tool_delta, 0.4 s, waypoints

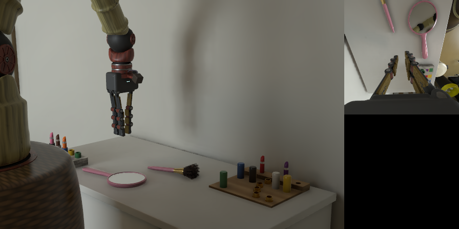R -155 353 1468, 0 100 0, -72 0 -69, 21. Base. Camera 477, 0 21 98, 100 1 0

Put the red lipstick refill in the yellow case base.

R632429499501501500500 B500500500
